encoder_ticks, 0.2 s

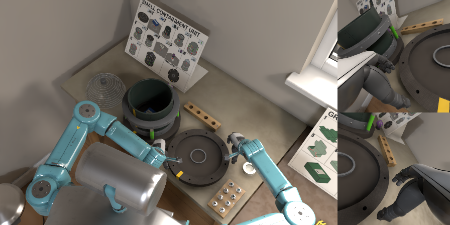R joints 91 59 -89 99 69 -45 28, 599 -261 791, -2 7 -100, 94 35 0, 80, tips 15 0 125, 21 94 126, 4 94 125. L joints 104 9 -108 113 49 -93 140, 486 -3 791, 8 -18 -98, -89 -45 1, 80, tips 15 1 125, 21 -94 125, 4 -94 125. Torso joints 178. Base. Camera -135 -224 2050, 54 18 -82, 31 -95 0
3084,2719,1035,3177,2832,1538,2366,80,15,0,125,21,94,126,4,94,125,3227,2153,822,3334,2602,987,3639,80,15,1,125,21,-94,125,4,-94,125,178,0,0,2048

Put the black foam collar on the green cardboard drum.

3061,2711,1030,3172,2796,1556,2385,80,15,-1,125,21,94,126,4,94,125,3204,2141,803,3316,2572,993,3649,80,15,1,125,21,-94,126,4,-95,125,178,0,0,2048
